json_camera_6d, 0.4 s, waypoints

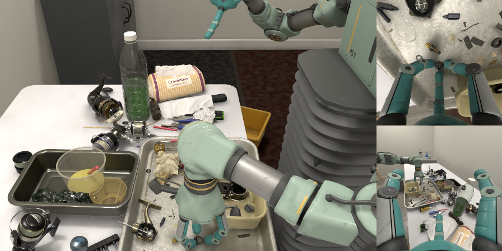R 63 -324 989, -43 59 -69, -81 9 58, 142, tips 0 -82 147, 71 41 147, -71 41 147. L 22 225 728, 0 81 58, -21 -57 80, 22, tips 0 20 146, 16 -9 146, -17 -10 146. Camera 625, 0 -81 -59
{"right": {"position": [0.063, -0.324, 0.989], "rotation": [-0.404, -0.805, -0.434, -0.808, 0.091, 0.583], "gripper": 0.142, "thumb": [0.000, -0.082, 0.147], "index": [0.071, 0.041, 0.147], "middle": [-0.071, 0.041, 0.147]}, "left": {"position": [0.022, 0.225, 0.728], "rotation": [-0.979, 0.122, -0.165, -0.205, -0.571, 0.795], "gripper": 0.022, "thumb": [0.000, 0.020, 0.146], "index": [0.016, -0.009, 0.146], "middle": [-0.017, -0.010, 0.146]}}

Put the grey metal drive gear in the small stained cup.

{"right": {"position": [0.063, -0.324, 0.988], "rotation": [-0.403, -0.806, -0.435, -0.808, 0.090, 0.582], "gripper": 0.142, "thumb": [0.000, -0.082, 0.147], "index": [0.071, 0.041, 0.147], "middle": [-0.071, 0.041, 0.147]}, "left": {"position": [0.022, 0.223, 0.727], "rotation": [-0.979, 0.122, -0.166, -0.206, -0.570, 0.795], "gripper": 0.016, "thumb": [0.000, 0.016, 0.146], "index": [0.013, -0.007, 0.146], "middle": [-0.013, -0.008, 0.146]}}
